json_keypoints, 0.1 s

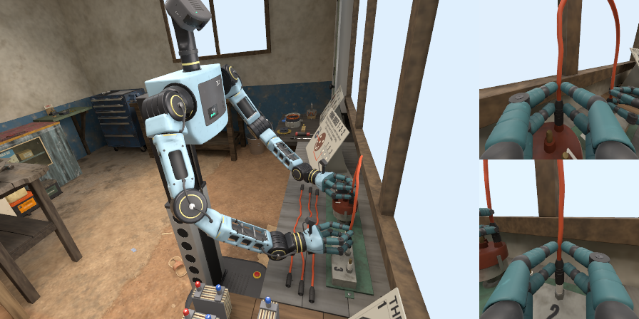R 561 -194 124, 93 35 4, 35 -94 0, 3, tips 19 -9 132, 19 11 132, -19 13 131, -19 -12 131. L 576 -19 174, 81 -59 4, -59 -81 -2, 3, tips 18 9 132, 19 -10 132, -19 -13 132, -19 13 131. Base. Camera 485 -824 708, -32 84 -44, 94 31 -11
{"right": {"points": [448.6, -236.0, 119.4, 556.6, -182.6, 123.8, 564.9, -204.4, 123.9], "thumb": [18.6, -8.9, 131.8], "index": [18.6, 10.6, 131.9], "middle": [-18.6, 12.9, 131.2], "ring": [-18.6, -12.4, 131.1]}, "left": {"points": [479.8, 51.5, 169.1, 569.6, -28.7, 173.8, 583.2, -10.2, 174.2], "thumb": [18.5, 9.3, 132.2], "index": [18.6, -9.9, 131.8], "middle": [-18.6, -12.7, 131.5], "ring": [-18.6, 12.6, 131.1]}, "base": [0.0, 0.0, 0.000]}

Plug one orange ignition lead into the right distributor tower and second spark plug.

{"right": {"points": [449.1, -237.7, 121.6, 557.7, -185.7, 123.9, 564.8, -204.4, 123.9], "thumb": [18.5, 12.6, 119.9], "index": [18.6, -21.2, 112.5], "middle": [-18.6, -16.9, 113.9], "ring": [-18.6, 17.0, 114.3]}, "left": {"points": [480.8, 50.7, 171.1, 571.6, -28.3, 173.7, 583.5, -12.2, 174.0], "thumb": [18.5, -13.1, 119.8], "index": [18.6, 21.9, 112.0], "middle": [-18.6, 17.8, 113.5], "ring": [-18.6, -17.3, 113.7]}, "base": [-0.2, 0.0, 0.001]}
